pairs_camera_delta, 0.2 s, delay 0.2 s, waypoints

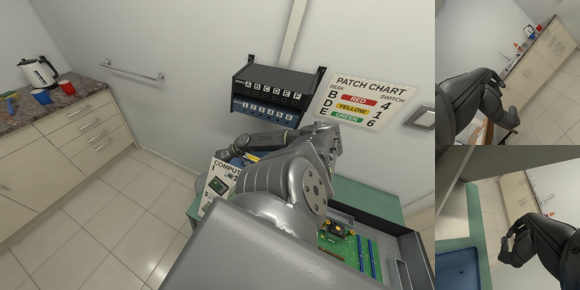R 11 103 816, -15 51 85, -97 10 -23, 7, tips 14 24 91, 15 51 92, 5 37 55, -8 33 50, -18 33 45. L -565 349 210, -40 53 74, 71 69 -12, 28, tips 13 -11 91, 13 -67 92, 5 -36 62, -8 -34 55, -18 -33 50. Base. Head -60 46. Camera 772, 0 -70 -72

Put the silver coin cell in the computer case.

R: position x=-1 y=+0 z=+2 grip=-7 thumb thumb_x=+1 thumb_y=+4 thumb_z=-2 index index_x=+1 index_y=-5 index_z=-2 middle middle_x=+0 middle_y=+0 middle_z=+0 ring ring_x=+0 ring_y=+0 ring_z=+0 little little_x=+0 little_y=+0 little_z=+0 | L: position x=-1 y=+0 z=+1 rotation rx=+0.2 ry=+0.2 rz=+0.3 grip=+1 thumb thumb_x=-1 thumb_y=+1 thumb_z=+0 index index_x=+0 index_y=+0 index_z=+0 middle middle_x=+0 middle_y=+0 middle_z=+0 ring ring_x=+0 ring_y=+0 ring_z=-1 little little_x=+0 little_y=+0 little_z=+0 | base forward=-27 left=+6 turn_left=-2.4 | head pan=+0.9 tilt=+0.1
